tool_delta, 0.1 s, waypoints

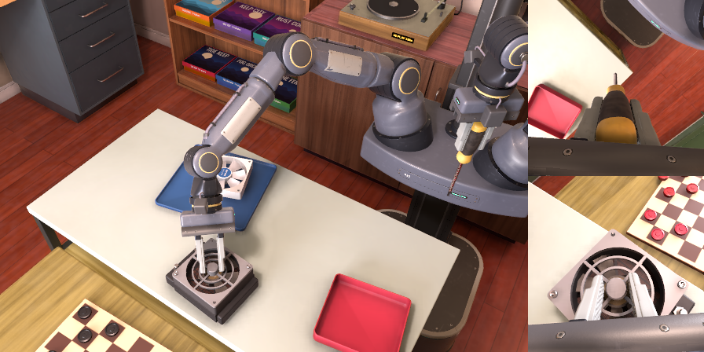R -111 881 592, 7 76 -64, -99 0 -11, 29. L 407 646 722, 0 100 0, 100 0 7, 31. Base. Camera 963, 0 72 70, 100 0 0

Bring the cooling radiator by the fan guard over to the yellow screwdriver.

R501500498499499501481 L499500500500500500486 B500500500
